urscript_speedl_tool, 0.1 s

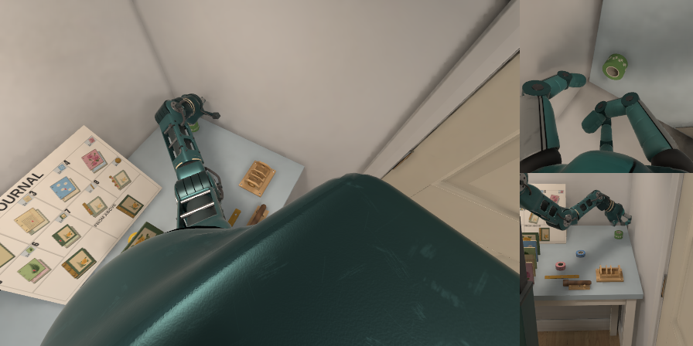R -268 671 592, -28 85 45, -64 18 -74, 56, tips 0 -42 146, -19 -11 99, -39 22 153. Base. Camera 758, 0 89 46, 100 0 0

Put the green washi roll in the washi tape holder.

speedl(in_tool([0.044, 0.017, 0.071, 0.00, 0.00, 0.00]), a=5)
rq_move(159)
set_thumb([0.000, 0.000, 0.000])
set_index([0.000, 0.000, 0.000])
set_middle([0.000, 0.000, 0.000])
set_base([0.000, 0.000, 0.00])
